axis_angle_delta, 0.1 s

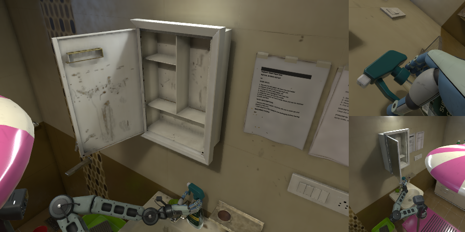R 727 -127 190, 98 -10 16, -12 -99 9, 70, tips 13 -2 105, 18 80 106, 3 81 105, -10 81 102, -24 82 89. Camera 29 -513 1084, 71 51 -49, 58 -82 0

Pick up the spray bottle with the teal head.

position: 0.0 0.0 0.2; gripper: 5.1; thumb: 0.0 1.1 0.0; index: 0.0 -1.1 0.0; middle: 0.0 -1.2 0.0; ring: 0.0 -1.1 0.0; little: 0.1 -0.8 0.2
